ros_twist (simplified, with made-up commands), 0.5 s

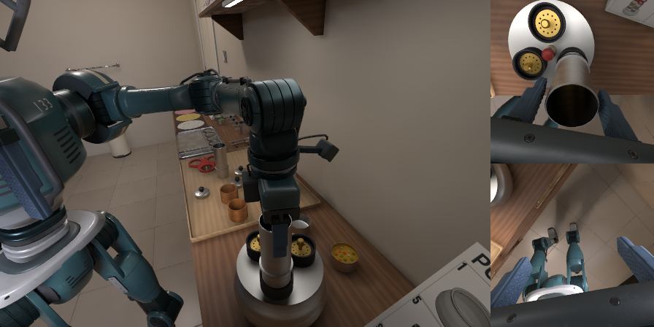R 369 -188 1244, 0 0 -100, 0 -100 0, 110. L 553 50 1080, 0 0 -100, 38 -93 -1, 64. Base. Camera 613 -223 1364, -31 82 -48, 95 31 -8

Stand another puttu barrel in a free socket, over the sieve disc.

right_twist: {linear: {x: 0.000, y: 0.000, z: 0.000}, angular: {x: 0.00, y: 0.00, z: 0.00}}
right_gripper: {position: 0.110}
left_twist: {linear: {x: -0.004, y: 0.056, z: 0.142}, angular: {x: 0.02, y: -0.01, z: 0.00}}
left_gripper: {position: 0.072}
cmd_vel: {linear: {x: 0.000, y: 0.000}, angular: {z: 0.000}}
